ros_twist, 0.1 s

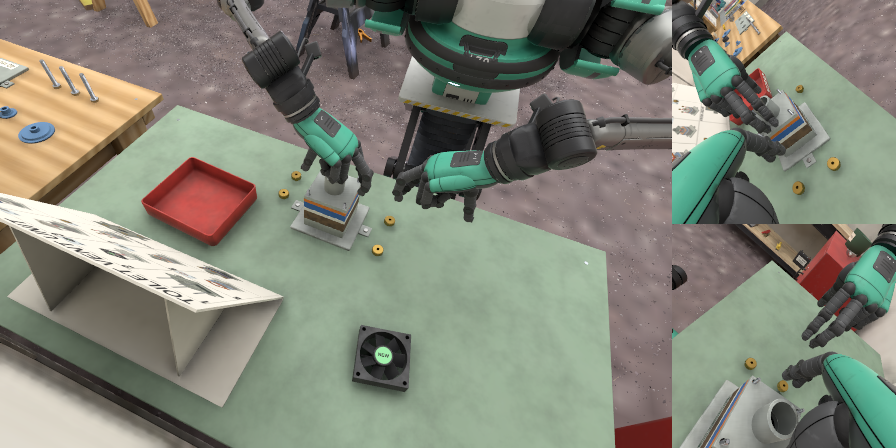R 428 -197 947, 1 0 -100, 10 100 0, 96, tips 15 -10 124, 23 104 125, 6 104 126, -10 41 66, -22 39 59. L 444 -16 963, 1 0 -100, 9 100 0, 96, tips 15 12 123, 24 -105 125, 7 -106 125, -9 -41 66, -21 -39 59. Camera 878 -85 1421, -59 -13 -80, -30 95 7

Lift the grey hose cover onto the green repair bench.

right_twist: {linear: {x: -0.003, y: 0.001, z: -0.078}, angular: {x: 0.00, y: 0.00, z: 0.00}}
right_gripper: {position: 0.096}
right_thumb: {thumb_x: 0.000, thumb_y: 0.000, thumb_z: 0.000}
right_index: {index_x: 0.000, index_y: 0.000, index_z: 0.000}
right_middle: {middle_x: 0.000, middle_y: 0.000, middle_z: 0.000}
right_ring: {ring_x: 0.000, ring_y: 0.000, ring_z: 0.000}
right_little: {little_x: 0.000, little_y: 0.000, little_z: 0.000}
left_twist: {linear: {x: 0.000, y: 0.000, z: 0.000}, angular: {x: 0.00, y: 0.00, z: 0.00}}
left_gripper: {position: 0.096}
left_thumb: {thumb_x: 0.000, thumb_y: 0.000, thumb_z: 0.000}
left_index: {index_x: 0.000, index_y: 0.000, index_z: 0.000}
left_middle: {middle_x: 0.000, middle_y: 0.000, middle_z: 0.000}
left_ring: {ring_x: 0.000, ring_y: 0.000, ring_z: 0.000}
left_little: {little_x: 0.000, little_y: 0.000, little_z: 0.000}
